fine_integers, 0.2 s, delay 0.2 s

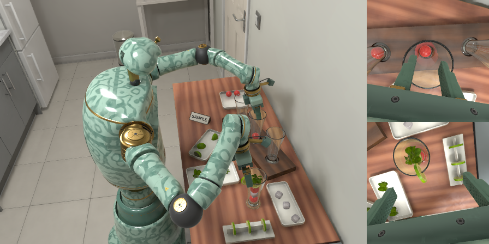R 442 -316 238, 18 1 -98, 0 -100 -1, 110. L 586 47 184, 21 -1 -98, -1 -100 1, 37. Base. Camera 228 -1043 1083, 2 77 -64, 99 -9 -8
44156,-31637,23794,-31200,43,-2897,11000,58648,4651,18358,31179,-81,3345,3712,0,0,0

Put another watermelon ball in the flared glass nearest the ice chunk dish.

44112,-31651,23812,-31202,44,-2906,11000,58712,7696,24978,31220,-109,3512,3712,1,4,0
